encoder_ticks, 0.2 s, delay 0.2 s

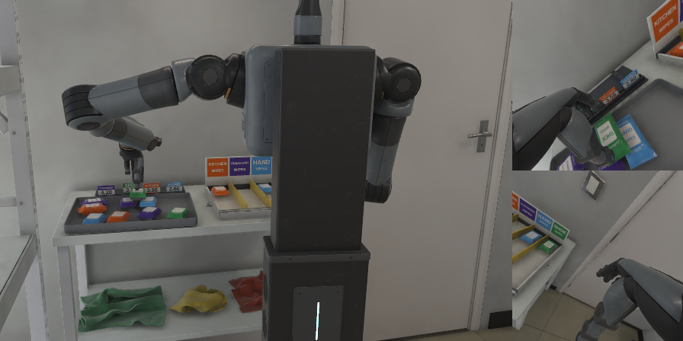R joints 9 -3 14 143 3 -115 -10, 424 -315 252, 0 0 -100, 100 0 0, 96, tips 17 -13 122, 29 106 123, 6 107 125, -18 107 121. L joints -8 79 -19 109 44 -39 43, 513 459 85, -1 0 -100, -99 -11 1, 72, tips 16 -2 123, 28 -91 125, 6 -92 125, -13 -40 67. Torso joints 759. Base. Camera -1057 233 511, 97 -10 -24, -10 -99 2
2148,2016,2206,3679,2083,745,1933,96,17,-13,122,29,106,123,6,107,125,-18,107,121,1958,2941,1837,3288,2545,1601,2541,72,16,-2,123,28,-91,125,6,-92,125,-13,-40,67,759,0,0,2048

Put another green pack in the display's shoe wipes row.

2148,2016,2206,3679,2083,744,1933,96,17,-13,122,29,106,124,6,107,125,-18,107,121,1946,2931,1834,3284,2536,1614,2542,82,16,3,123,29,-97,125,6,-97,125,-13,-40,67,759,0,0,2048
